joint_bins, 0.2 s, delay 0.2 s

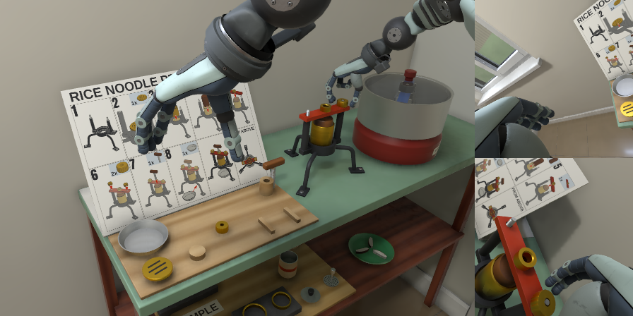R joints 128 40 -67 66 -60 -7 -7, 419 -661 181, 0 0 -100, 97 -26 0, 38, tips 13 14 104, 20 65 105, 5 65 105, -9 34 55. L joints 146 -8 56 78 57 -25 -2, 538 -46 355, 0 0 -100, -100 0 0, 81, tips 13 10 103, 18 -89 104, 3 -89 105, -11 -90 102. Torso joints 720. Base. Camera 368 321 582, 26 -81 -52, -95 -32 2

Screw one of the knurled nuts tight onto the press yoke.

128 130 129 124 126 126 127 71 129 138 126 128 123 127 128 123 127 128 128 127 128 129 128 128 128 128 128 255 128 128 128 128 128 128 128 128 128 128 128 128 128 128 128 128
